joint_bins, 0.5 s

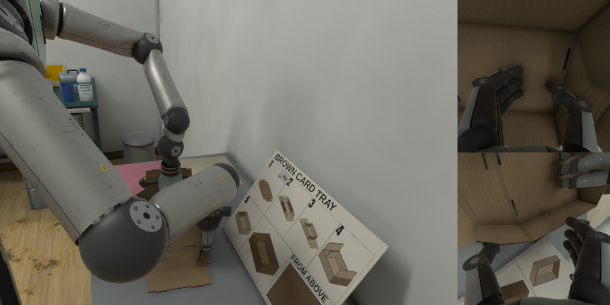R joints 36 50 -63 102 -51 -16 46, 471 -141 72, 17 47 -87, 27 82 50, 105, tips 0 -62 145, 23 60 147, 0 61 147, -23 61 147. L joints 75 10 -121 90 -56 -15 69, 417 29 20, 0 0 -100, 19 98 0, 37, tips 0 29 144, 23 -26 146, 0 -26 146, -23 -25 146. Torso joints 855. Base. Camera 202 -793 670, 39 80 -45, 91 -41 8

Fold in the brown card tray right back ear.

114 126 130 154 142 89 168 213 128 128 128 128 128 128 128 128 128 128 128 128 128 128 128 128 128 128 128 80 128 128 128 128 128 128 128 128 128 128 128 128 128 128 128 128
